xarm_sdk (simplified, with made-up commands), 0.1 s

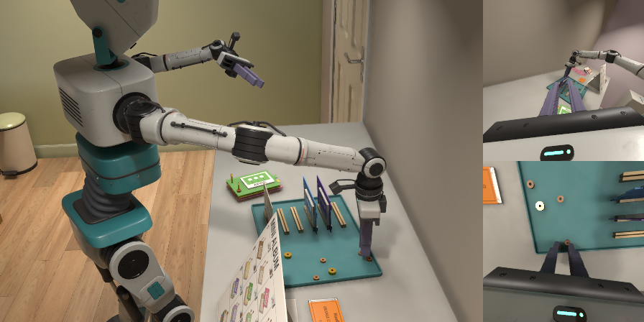R 447 -640 855, 0 -1 -100, 64 77 0, 25. L 553 -19 1119, -5 -98 -20, -88 -6 48, 22. Base. Camera -411 -1411 1761, 47 74 -49, 83 -56 -6
right.set_servo_cartesian([447.4, -640.2, 855.1, -179.8, 0.3, 140.0])
right.set_gripper_position(163)
left.set_servo_cartesian([552.6, -19.2, 1119.1, 112.8, -58.9, -22.4])
left.set_gripper_position(149)
base.move(0.0, 0.0, 0.0)

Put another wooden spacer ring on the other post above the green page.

right.set_servo_cartesian([444.0, -630.5, 856.1, -179.8, 0.3, 135.0])
left.set_servo_cartesian([552.8, -19.3, 1118.9, 112.8, -58.9, -22.4])
base.move(0.0, -0.1, 0.0)
